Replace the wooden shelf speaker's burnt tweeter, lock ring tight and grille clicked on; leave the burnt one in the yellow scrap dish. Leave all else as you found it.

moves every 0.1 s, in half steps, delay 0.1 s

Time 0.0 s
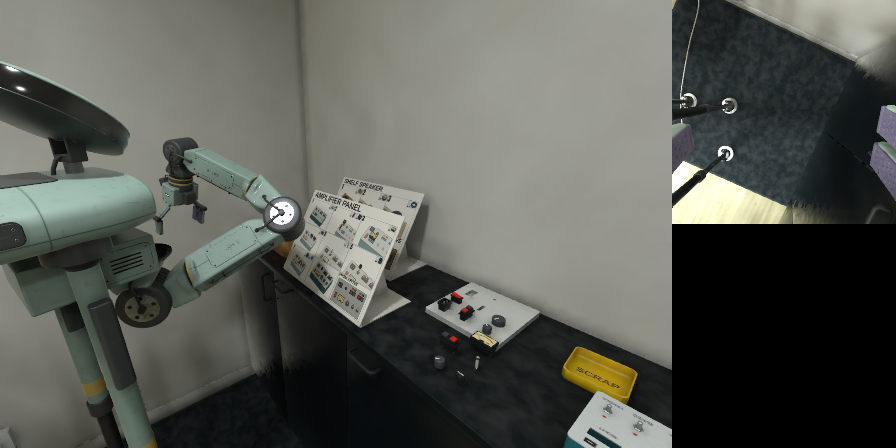C519 R377578481474595515549500587120e467560439

hold
R500494500
R500480500e500482500
R500466500e500464500
R500460500e502456499
R500466500e502464499
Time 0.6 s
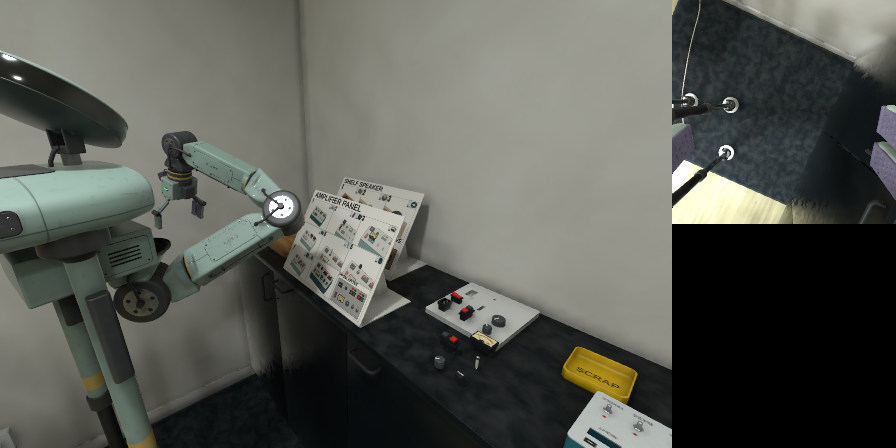C519 R377572481474595515549500587120e467554439

R500478500e500478500
R500494500
hold
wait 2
B501501500
B504505502
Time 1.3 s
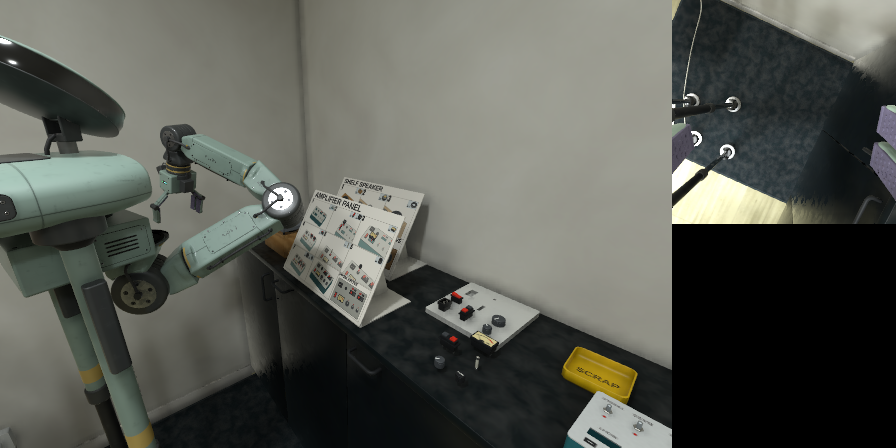C519 R377569481474595515549500587120e467551439

B509512505
B515521508
B520528511
B524534514
B527537515
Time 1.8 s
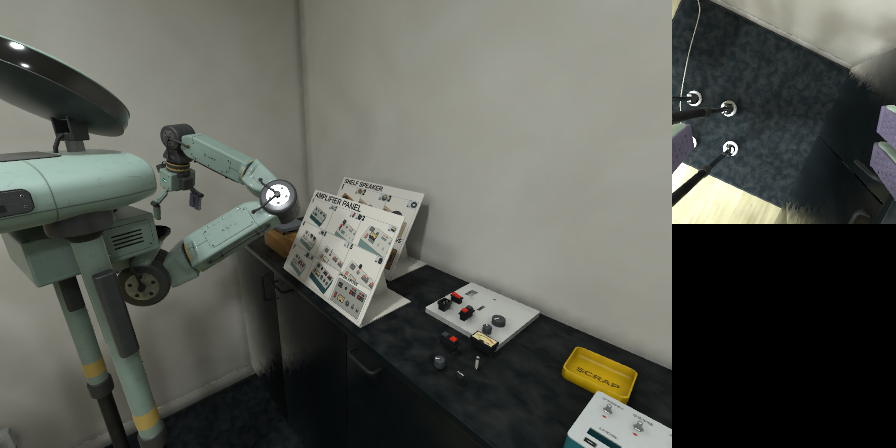C519 R372569491473595514547500588120e463551451

B528538515
B528538515
B526536514
B522531513
B518525510
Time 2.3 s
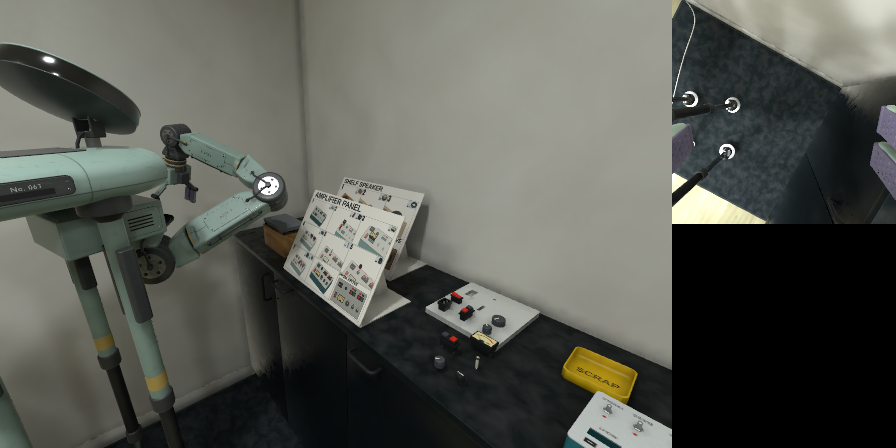C519 R357569515473595513542500591120e450551481

B513518507
B507509504
hold
hold
hold
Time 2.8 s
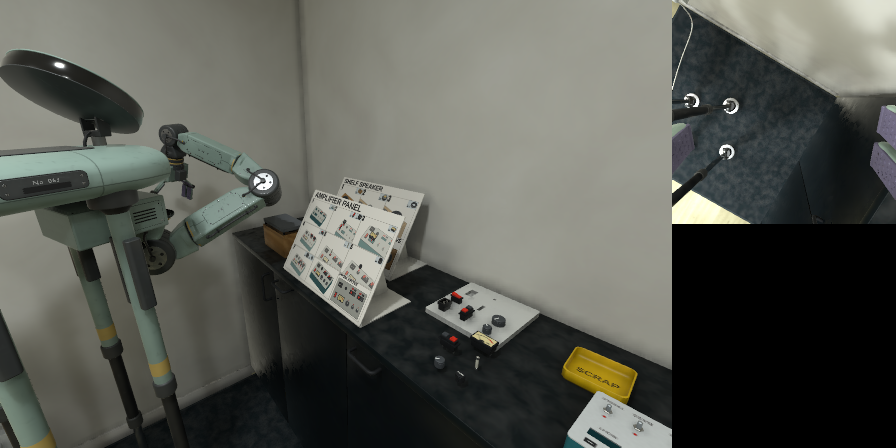C519 R351569525472595512540500592120e444551492

hold
hold
hold
R529504508510506492500
R556510517520510484500
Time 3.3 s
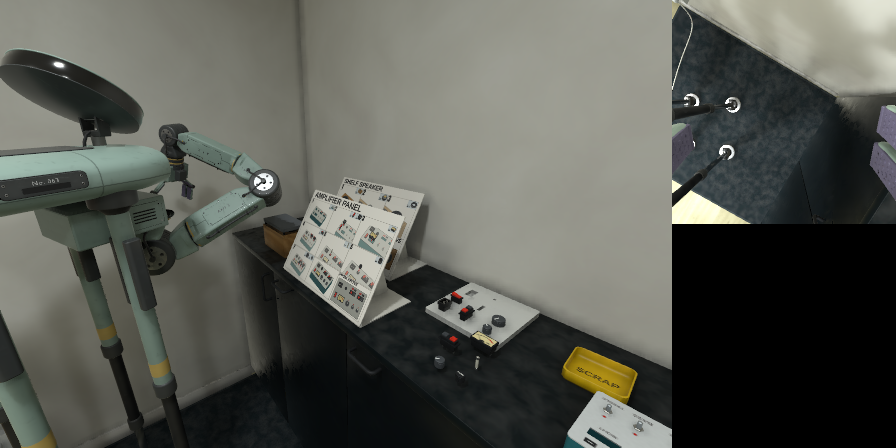C519 R351569525473595513541499591120e445551491

R569510519526514479500
R572510520528516477500
R572510522528516477500
R575510523528516479500
R577510522529518481500
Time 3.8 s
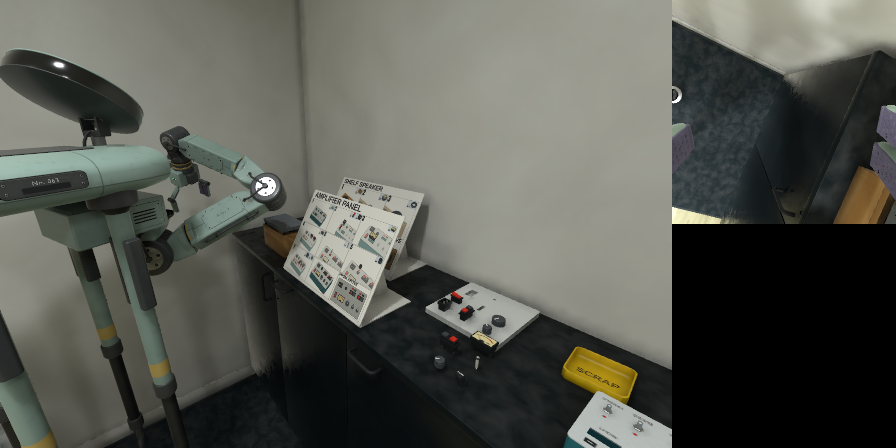C519 R370572531494592538549470581120e451553476

R584510524529518481500
R593510527525520482500e518516412
R605512529522522485500e515520404
R609514527512520491500
R609516529500520500500
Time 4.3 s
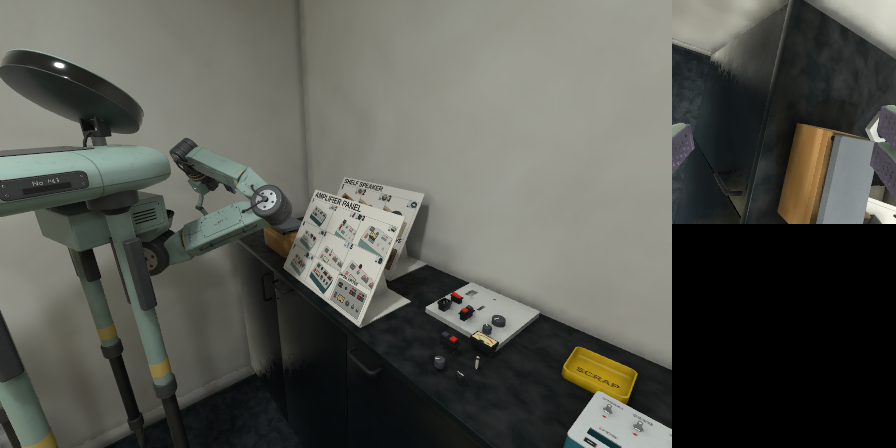C519 R392574537514581556555446564120e455558460

R607516530486520508500e504514460
R602516528477518513500e494484466
R591514521471514515500
R584514520468514516500
R576514520466512517500
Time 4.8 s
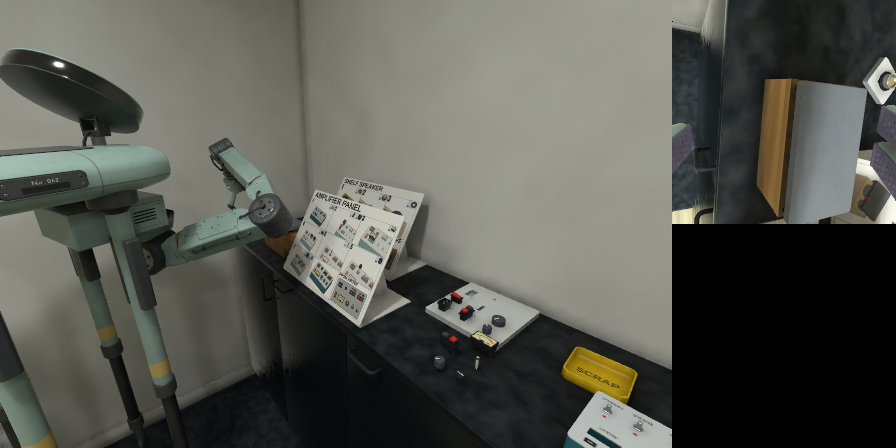C519 R419579544516589542568459560120e456561451

R569512519466512517500e491472533
R566512518468512516500e486458531
R566514516467510515500e488466541
R559516514470508511500
R547518512476508509500
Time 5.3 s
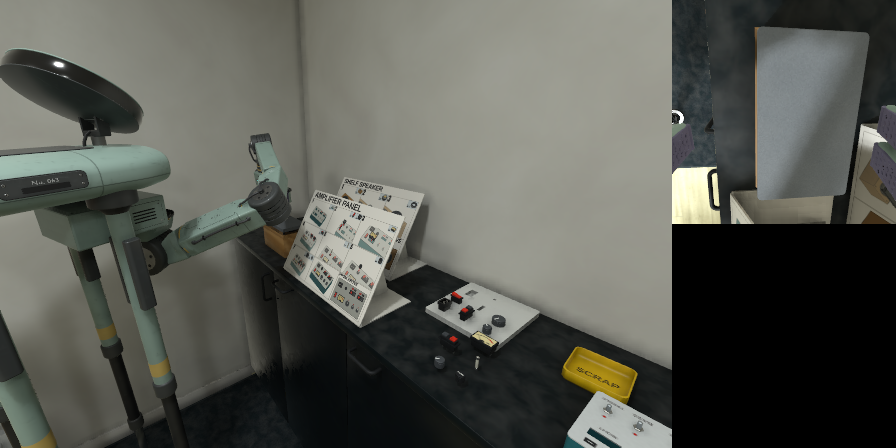C519 R440583549503600508579493561120e454554463

R526512507487504505500
hold
hold
hold
R506522500
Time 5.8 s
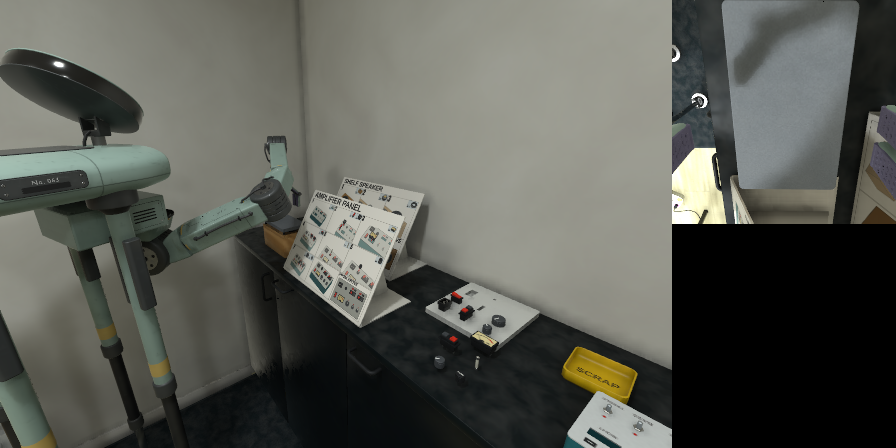C519 R445585550500600500581500559120e453555466

R510544498
R507554497
R502550499
R500538500
R500528500e499498492
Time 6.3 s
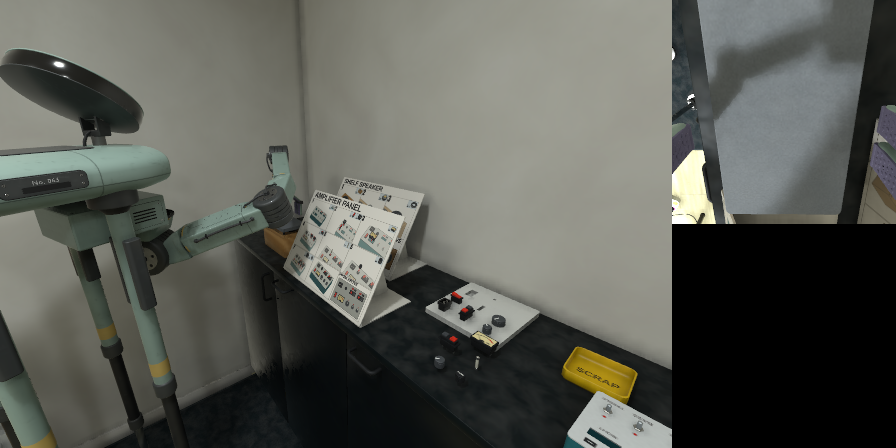C519 R446596550500600500581500559120e456561464

R500518500e495484491
R500510500500502500475e495482491
hold
R500502500500500500500
hold
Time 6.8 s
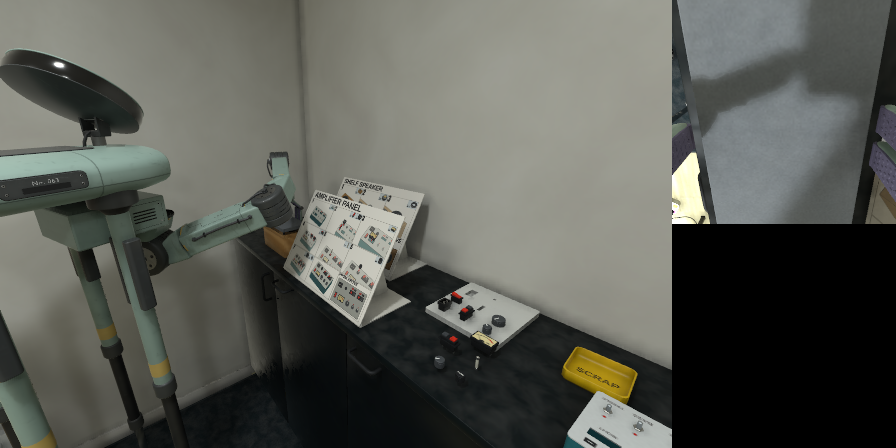C519 R446599550500600500581500558117e455558462

hold
hold
R500496500
R500490500
R500482500
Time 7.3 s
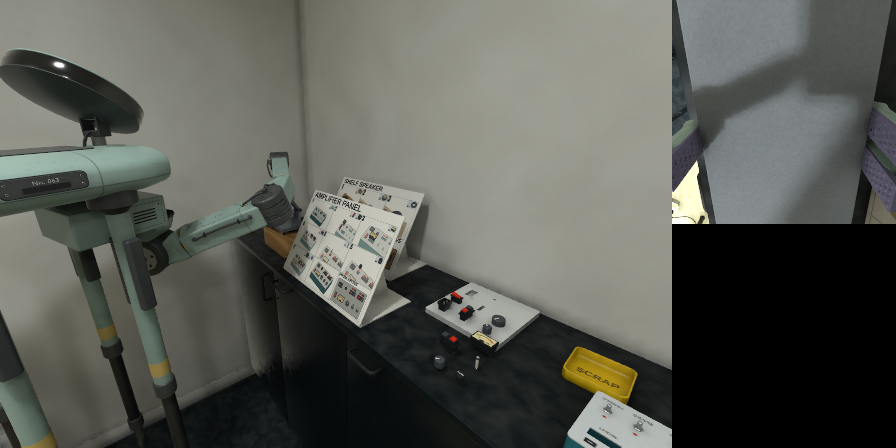C519 R446599550500600500581500559103e455558462

R500478500
R500488500
R500496500
hold
hold
R498480507
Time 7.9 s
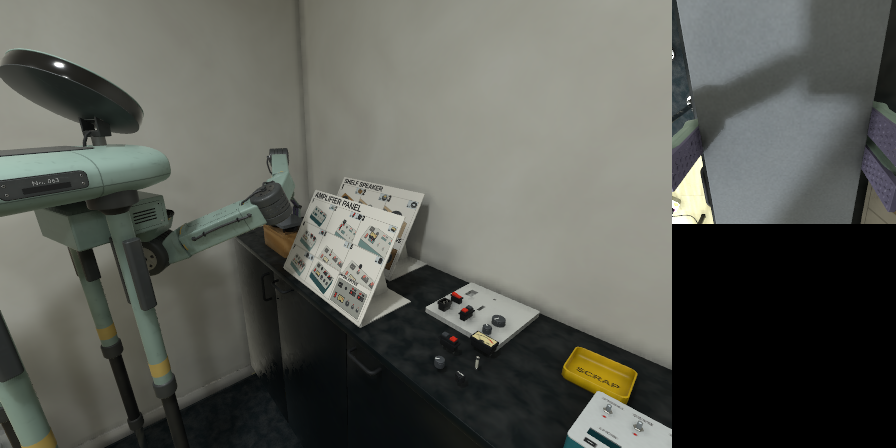C519 R446596550500600500581500559103e454556463

R494462517
R484462549
R476474579
R473482600
R470488603
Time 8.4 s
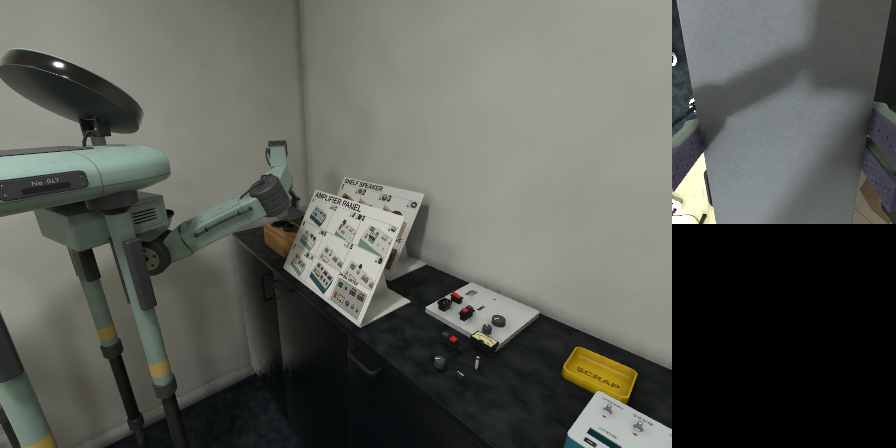C519 R442589563499600499581501559103e449552479

R470494603
R470502603
R473516604
R473532600
R478554583
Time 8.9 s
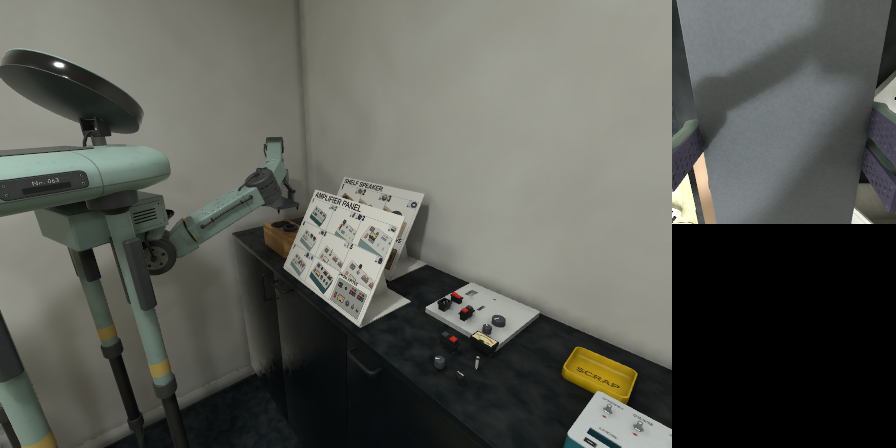C519 R435589590499600499581501559103e437554506

R482576565
R488594543
R496598523
R499586509
R501570502
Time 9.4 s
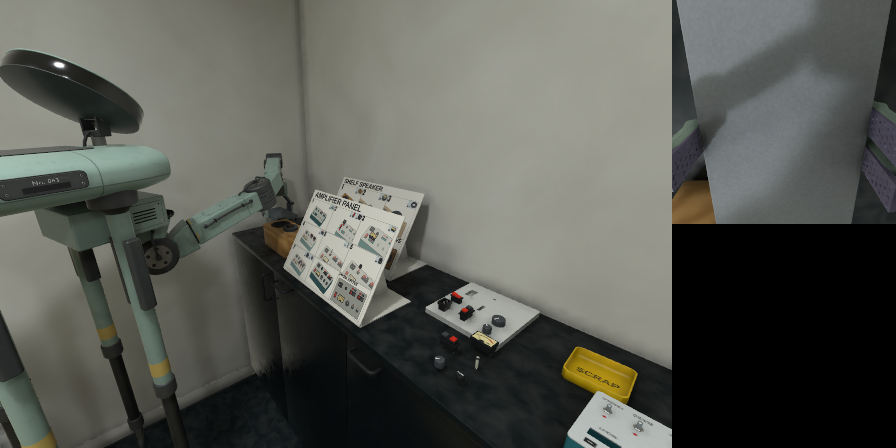C519 R431608602500600499581500559103e435563514

R500550500
R500534500
R500516500
hold
hold
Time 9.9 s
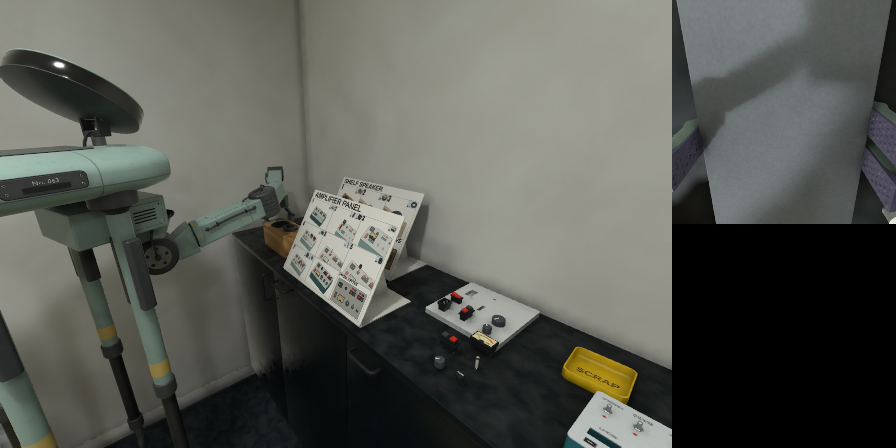C519 R431621603500600500581500559103e437568513

R502500499500500500515
hold
hold
hold
hold
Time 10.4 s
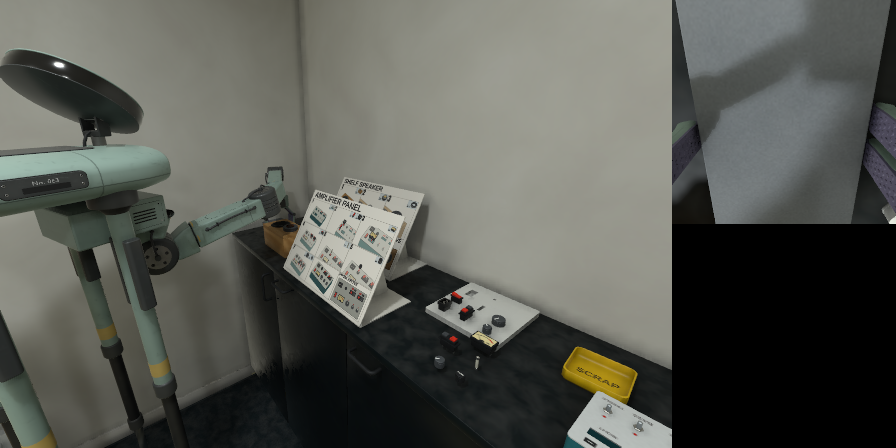C519 R431621603500600500581500559118e437568513

hold
R500474500504502499500
R501450497507504495500
R505432490515506490500
R508428482524510485460
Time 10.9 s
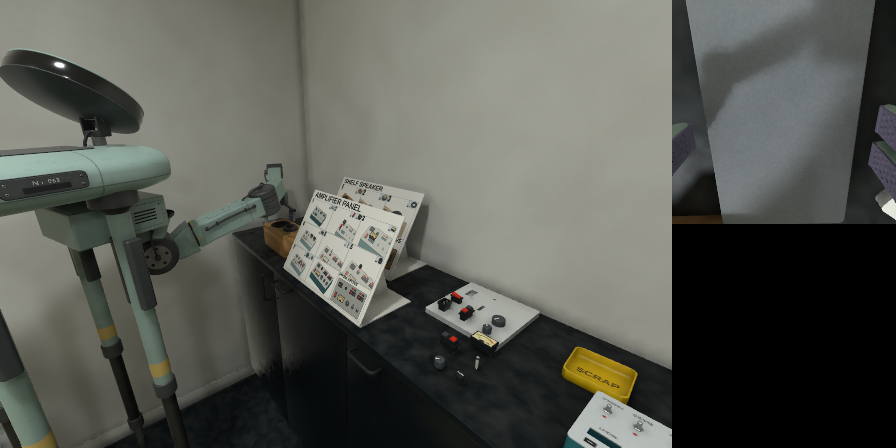C519 R431614602503600504582496557118e439563509

R514432469530512484460
R516440458530512484460
R520448445529514487460e541482405
R525450435528514489467e542502403
R529454425523516493500e537504399
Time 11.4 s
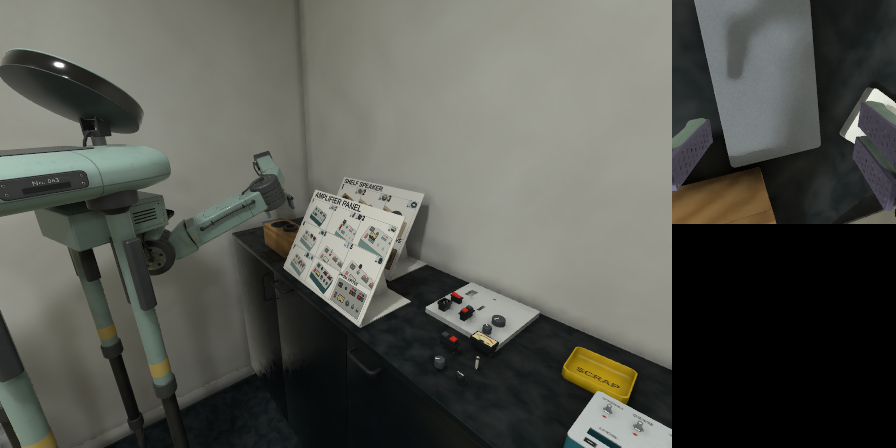C519 R435597591519594529585470542092e449556485

R533458413518518497500
R532464409508518505500
R533472406498520511500
R533480406486518518500
R532484409478518521500
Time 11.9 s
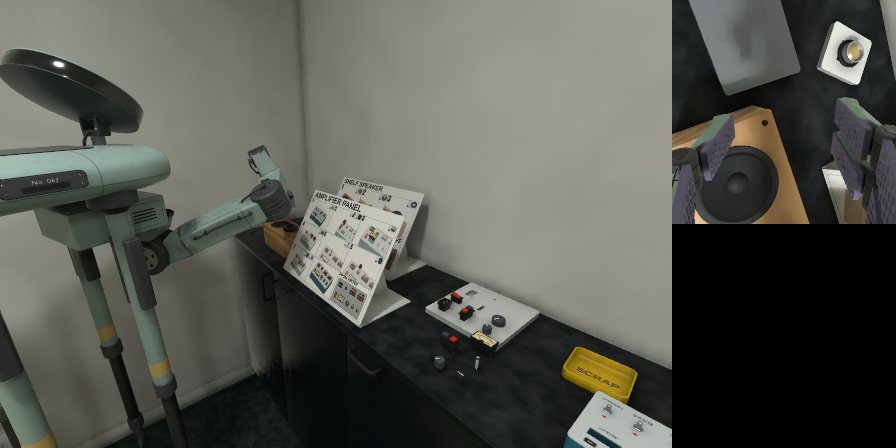C519 R443588571523590536591467525072e454555464

R528490417474516523500
R525496424472514523500
R524504429470512522500
R523510431471510519500e494488485
R517518444476508515500e496492489
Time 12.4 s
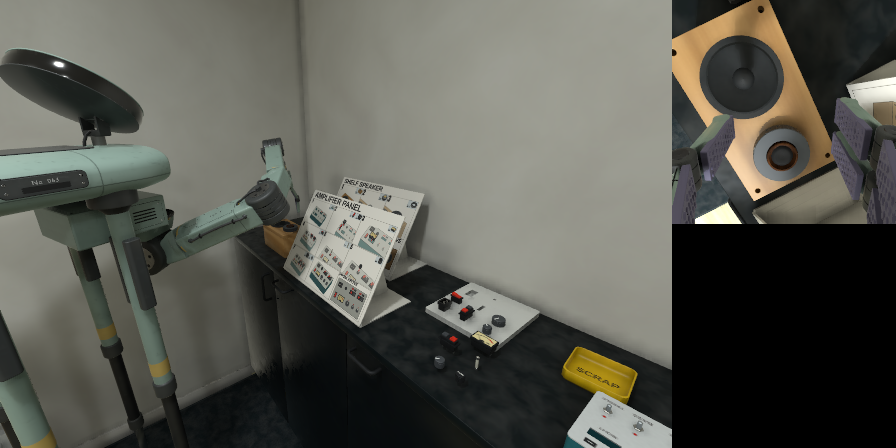C519 R451586547507599511598491516072e453553454

R511522462482506513500e499500496
R505516485490504508500e501504504
R503506497
hold
hold
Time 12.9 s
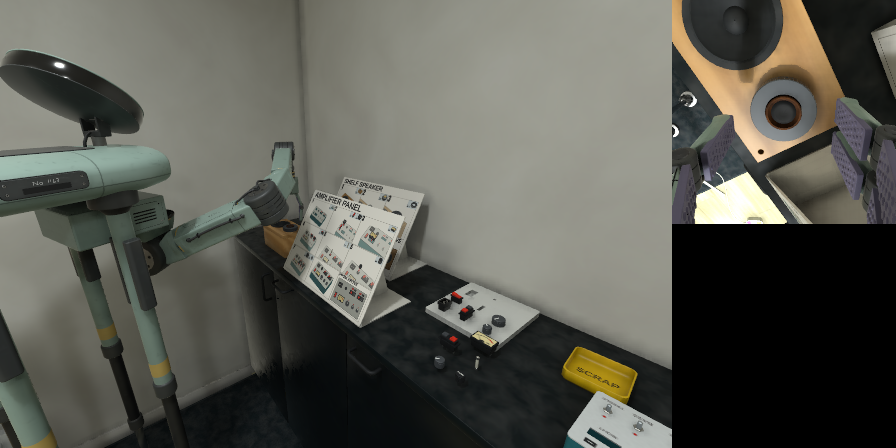C519 R453590540500600501599500512072e453553453

R500520500498500501500
R500538500
R500540500
R500530500
R500518500
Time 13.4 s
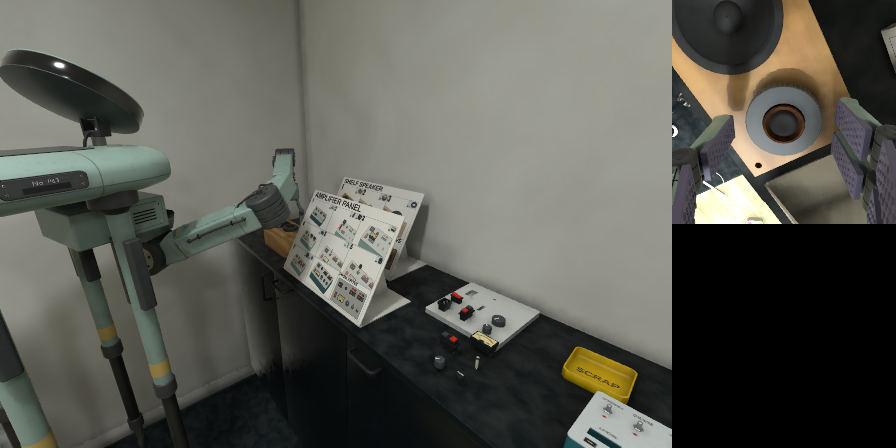C519 R453597540500600500599500512072e454556452

R500508500500500500476
R500504500
hold
R500502500
hold
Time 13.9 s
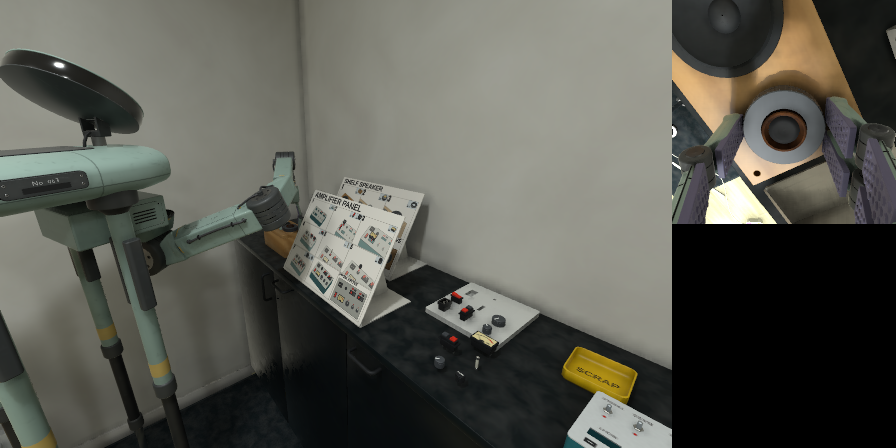C519 R453598540500600500599500512057e455557452

hold
R500500500500460500500
R500500500500418500500
R500500500500400500500e503510503
R500500500500404500500e499496498
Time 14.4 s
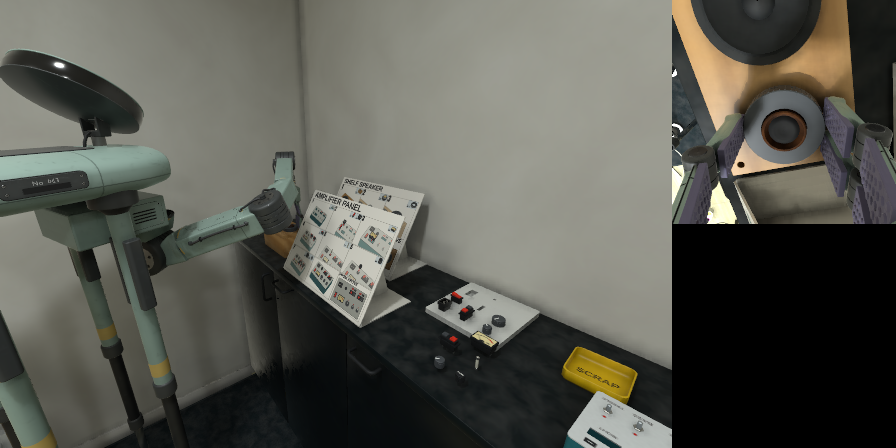C519 R453598540500600500588500548056e455559453

R500500500500402500500
R500500500500402500500e502504499
R500500500500402500500e499498496
R500500500500402500500
R500500500500402500500e497492497
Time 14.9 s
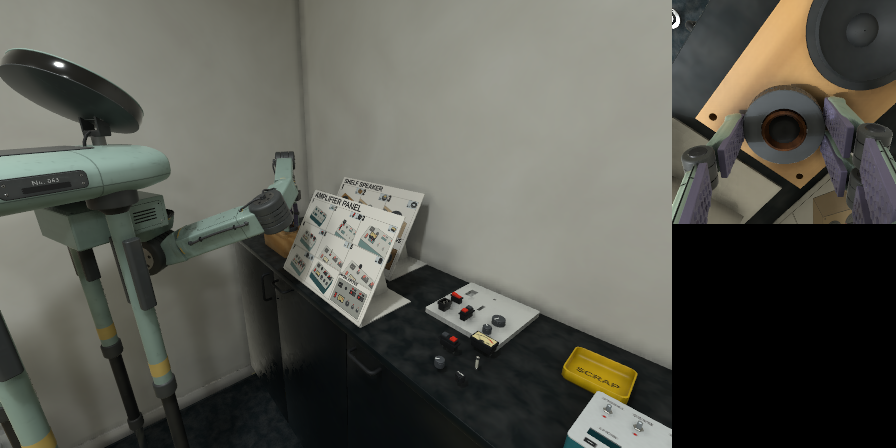C519 R453598540500600500516500599056e456559453

R499500498500402500500
R499500498500400500500e503508501
R499500498500400500500e499498498
R499500498498402501500e497492499
R499500498498406501500
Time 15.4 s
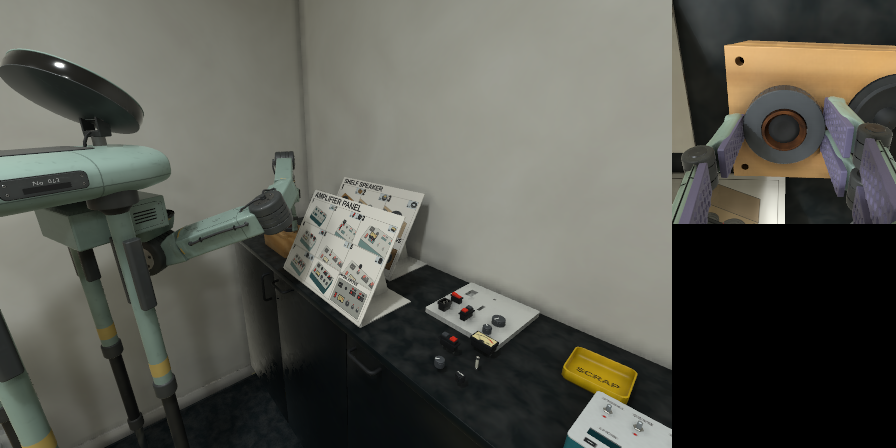C519 R453598540501600500432500574056e456560453

R499500498498424501500
R499500498498450501510
R499502498498472501500
R499502498500490500500
R500500500
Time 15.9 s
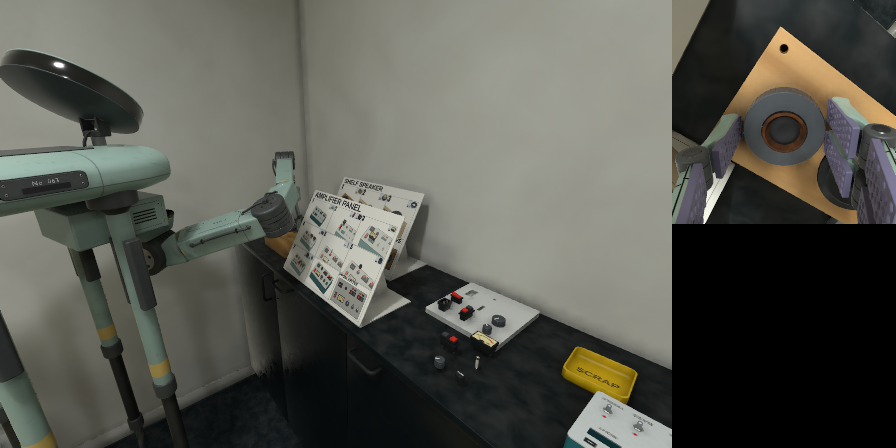C519 R453598540500600500405500531065e456562454

R500498500500506500500
R500500500500544500500
R500500500500586500500
R500500500500608500500
R500500500500608500500
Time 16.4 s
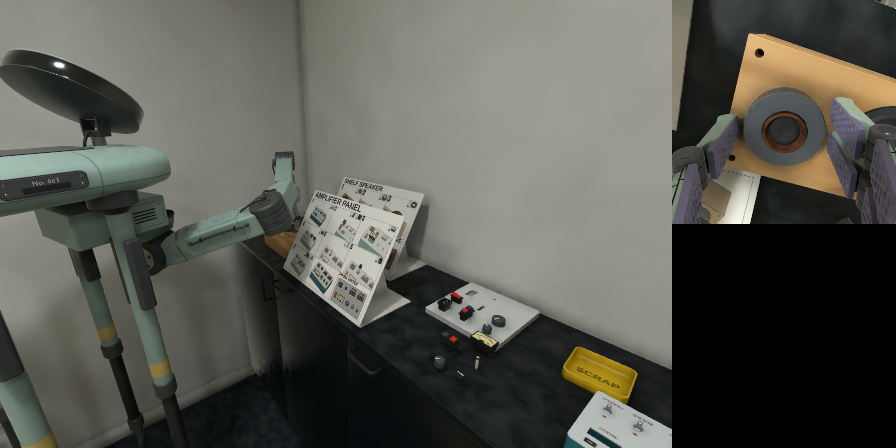C519 R453598540501600500426501567066e456560453

R500500500500610500500e486462492
R500500500500608500500
R500498500500608500500
R502500499502610499500e494488496
R502500499502610499500
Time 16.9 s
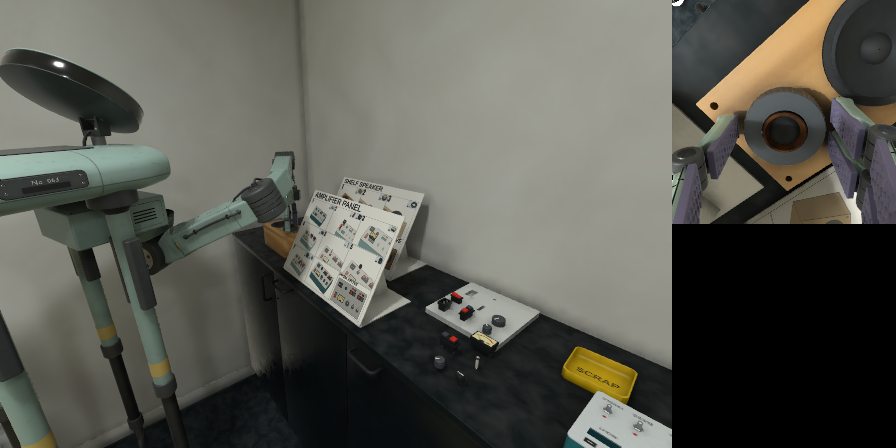C519 R453598540501600499527500596066e452551451

R500500500501608502500e502506499
R498498501500610500500e503506501
R498502501500608500500e505510502
R500500500500608500500e499498498
R500500500500610500500e500500500
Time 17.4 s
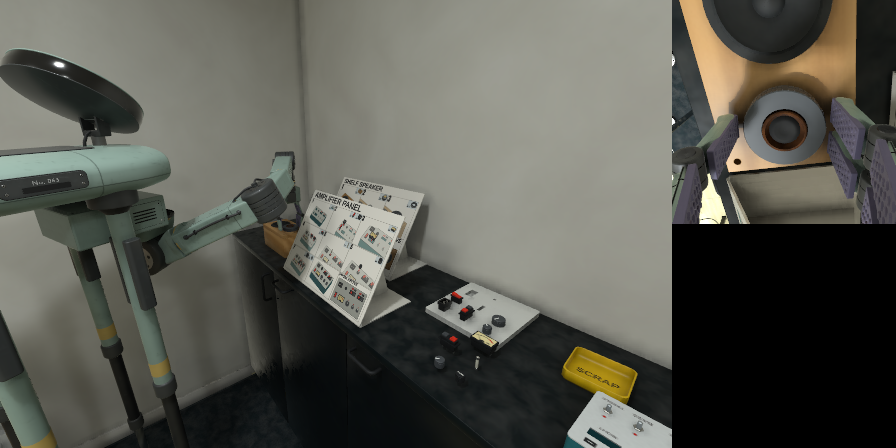C519 R453598540500600500596500528066e452551451

R502500499500610500500e498498501
R500500500500610500500e502504499
R500500500500610500500e500500500
R500500500499608498500e497494499
R500500500499610498500e500500500
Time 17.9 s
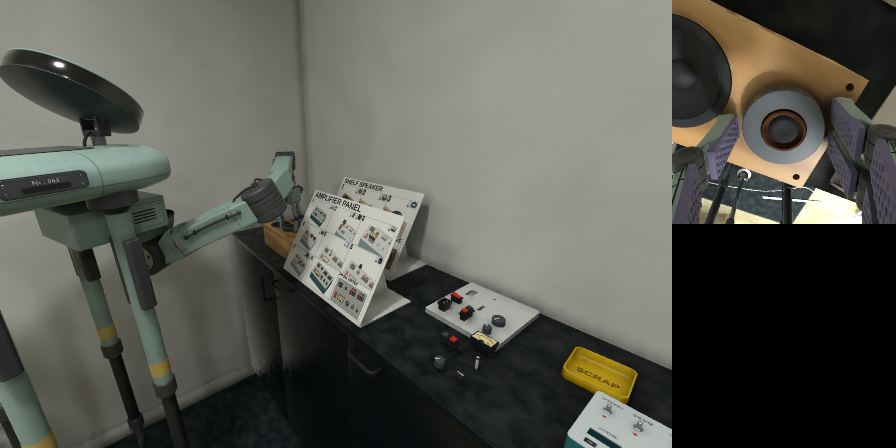C519 R453598540500600500581500442066e452551451

R500500500500608500500e500500500
R500500500500608500500e503506501
R500500500500610500500
R500500500500610500500e500500500
R500500500500608500500e500500500
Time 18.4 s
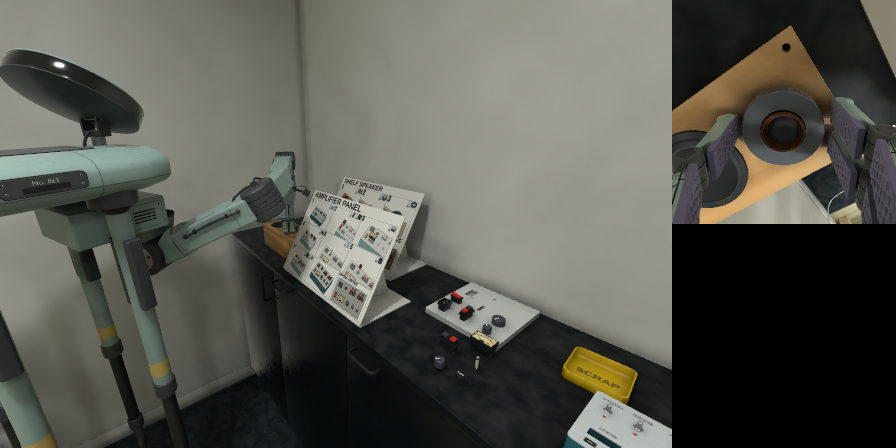C519 R453598540500600499493499400066e452550451

R501500502500608500500e504510500
R500500500499604498500e500500500
R500500500500582500500
R500500500500552500482
R500500500500528500500
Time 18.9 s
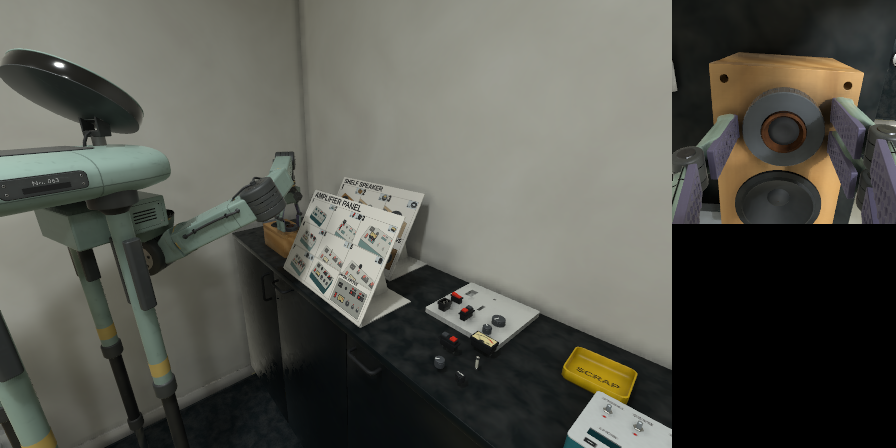C519 R453598540500600500418500443066e451549451

R500500500500510500500
R500500500500502500500
hold
R500500500500500500500
hold
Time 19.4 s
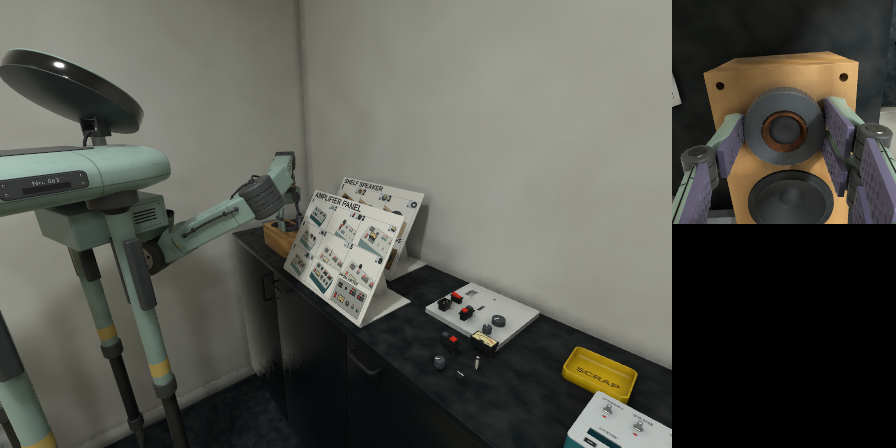C519 R453598540500600500415500448056e451548451

hold
R499500498500500500490
hold
hold
R500500500500456500500
R500500500500410500500
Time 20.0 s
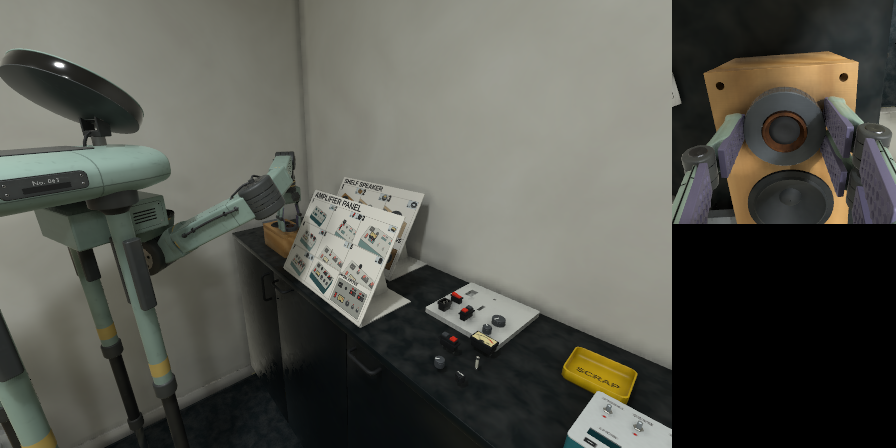C519 R453598540500600500415500448056e451548451

R499500498500392500500
R499500498500390500500
R499500498500392500500e516540509
R499500498500390500500
R499500498500390500500e506516504
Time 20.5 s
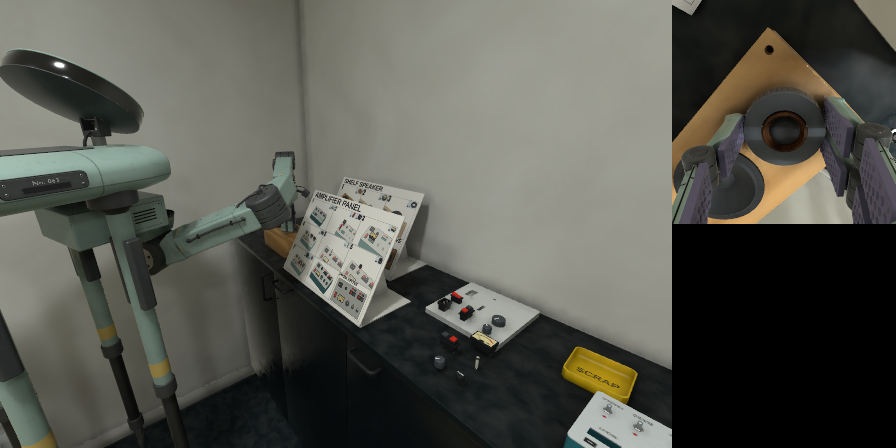C519 R453598540500600500500500400056e455559453

R499500498500388500500e500500500
R499500498500390500500e500502500
R499500498500390500500e497494499
R499500498500392500500
R501500497500390500500e500500500
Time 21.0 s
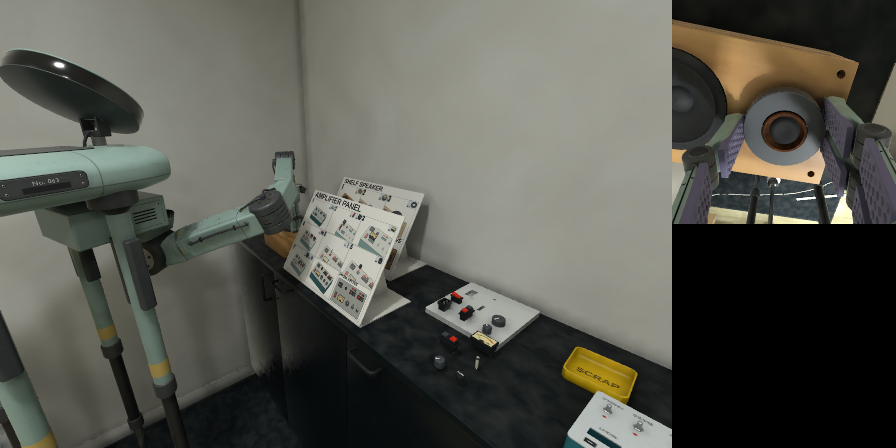C519 R453598540500600500579500439056e455559453

R501500497498388501500e499496503
R501500497498390501500e500500500
R501500497500390500500e497494499
R501500497500390500500
R501500497500392500500e500500500
